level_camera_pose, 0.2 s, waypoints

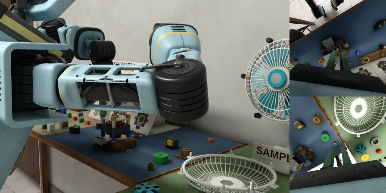R 59 200 908, 0 100 0, 37 0 -93, 22. L -141 249 1134, 1 100 0, -3 0 100, 15. Base. Camera 371, 0 17 99, 100 -1 0
R515550477500600500537500407022 L465562533501600500497500600015 B500500500

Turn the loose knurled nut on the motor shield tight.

L465562534501600500546500589000
